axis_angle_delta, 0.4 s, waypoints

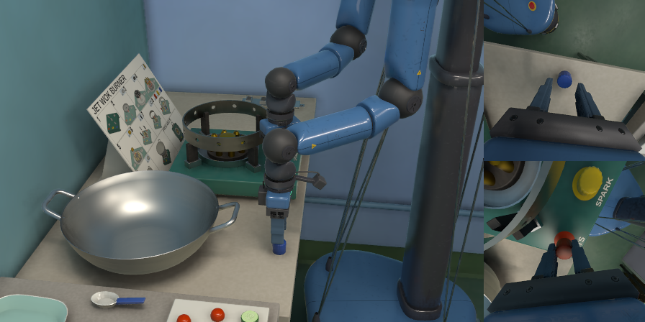R 344 117 102, 0 0 -100, -93 -37 0, 30. L 355 359 56, 0 0 -100, 15 99 0, 45. Base. Camera 409 1467 866, 2 -87 -49, -100 -1 -2

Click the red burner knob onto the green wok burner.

right position: 0.0 0.0 -0.9; gripper: 0.0
left position: 0.0 0.0 0.0
base: 0.0 0.0 0.0
